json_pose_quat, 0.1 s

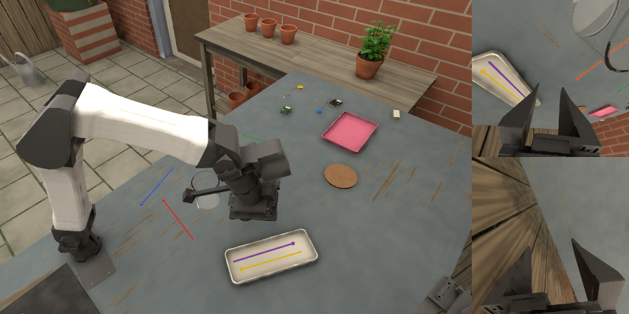R 398 -296 940, -1 1 -100, 1 100 1, 75. L 392 109 882, 34 -9 -94, 74 64 21, 40. Camera 155 -178 1452, 42 55 -72, 78 -63 -3
{"right": {"position": [0.398, -0.296, 0.940], "rotation": [0.007, -0.007, -1.000, -0.003], "gripper": 0.075}, "left": {"position": [0.392, 0.109, 0.882], "rotation": [0.173, 0.422, 0.889, 0.034], "gripper": 0.040}}

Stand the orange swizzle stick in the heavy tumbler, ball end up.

{"left": {"position": [0.405, 0.126, 0.881], "rotation": [0.127, 0.469, 0.872, 0.054]}}
